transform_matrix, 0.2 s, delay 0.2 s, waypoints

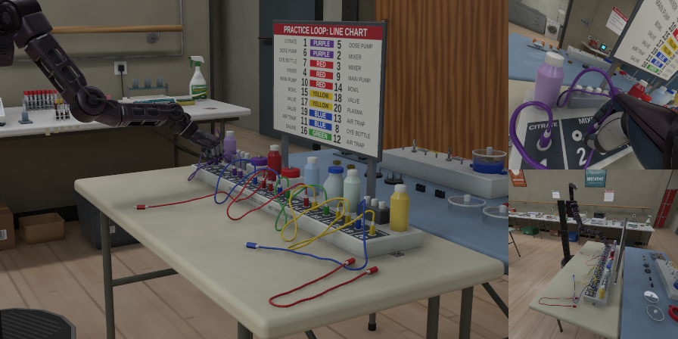R 470 -542 67, 31 -4 -95, 29 -95 13, 5, tips 13 29 104, 13 56 105, 5 37 62, -8 34 55, -18 33 50. Base. Camera -1297 -1733 526, 84 50 -22, 51 -86 0
matrix: 0.905 0.289 0.313 0.470 0.316 -0.948 -0.038 -0.542 0.286 0.133 -0.949 0.067; gripper: 0.005; thumb: 0.013 0.029 0.104; index: 0.013 0.056 0.105; middle: 0.005 0.037 0.062; ring: -0.008 0.034 0.055; little: -0.018 0.033 0.050
base: 0.000 0.000 0.000

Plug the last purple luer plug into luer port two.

matrix: 0.905 0.287 0.315 0.470 0.315 -0.948 -0.038 -0.542 0.288 0.134 -0.948 0.067; gripper: 0.000; thumb: 0.014 0.040 0.103; middle: 0.005 0.036 0.062
